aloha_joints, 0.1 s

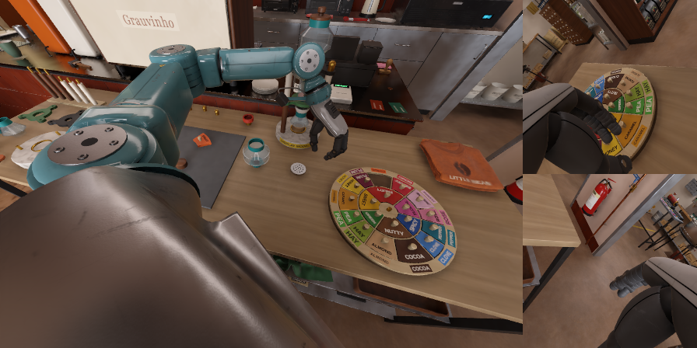R joints -6 48 49 139 55 -108 27, 328 -460 203, 0 0 -100, 94 -34 0, 96, tips 15 -12 123, 21 106 124, 4 106 125. L joints 91 62 -83 102 112 -64 -44, 466 232 181, 0 0 -100, -20 98 0, 26, tips 15 -27 124, 23 -67 125, 7 -68 125. Torso joints 316. Base. Head 52 52. Camera 112 59 525, 39 49 -78, 78 -62 0
[1.595, 1.087, -1.445, 1.787, 1.963, -1.123, -0.763, 0.27, 0.015, -0.027, 0.124, 0.023, -0.067, 0.125, 0.007, -0.068, 0.125, -0.098, 0.842, 0.850, 2.430, 0.959, -1.887, 0.472, 1.00, 0.015, -0.012, 0.123, 0.021, 0.106, 0.124, 0.004, 0.106, 0.125, 0.316, 0.000, 0.000, 0.000, 0.902, 0.901]

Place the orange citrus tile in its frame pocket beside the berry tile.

[1.602, 1.349, -1.436, 1.942, 1.913, -1.066, -0.599, 0.27, 0.015, -0.027, 0.124, 0.023, -0.067, 0.125, 0.007, -0.068, 0.125, -0.099, 0.842, 0.848, 2.430, 0.957, -1.886, 0.472, 1.00, 0.015, -0.012, 0.123, 0.021, 0.106, 0.124, 0.004, 0.106, 0.125, 0.316, 0.000, 0.000, 0.000, 0.902, 0.901]
